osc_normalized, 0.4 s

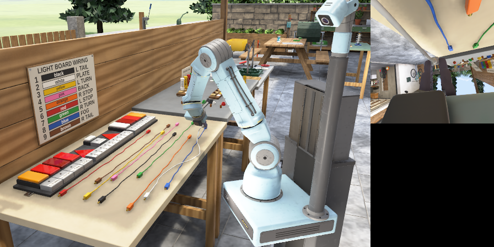R 169 -422 909, -46 -48 -75, 71 -70 0, 12. Base. Camera 631 1047 1460, -23 -91 -33, -97 24 0

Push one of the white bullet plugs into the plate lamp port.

[0.570, 0.011, 0.193, 0.256, -0.336, -0.415, 1.00, 0.000, 0.000, 0.000]
